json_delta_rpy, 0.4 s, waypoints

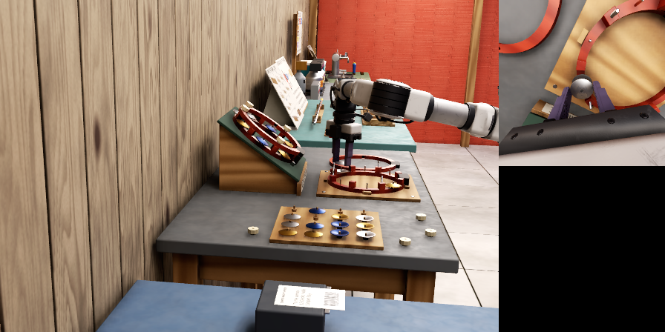R 669 -280 60, 0 -1 -100, -66 76 -1, 41. Base. Camera 798 1612 490, 8 -97 -23, -100 -9 1

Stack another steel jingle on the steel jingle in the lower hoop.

{"arm": {"position": {"x": -0.1, "y": 0.4, "z": -8.7}, "rotation": {"roll": -0.1, "pitch": 0.0, "yaw": 0.0}, "grip": 0.33}, "base": {"forward": -0.1, "left": 0.0, "turn_left": 0.0}}
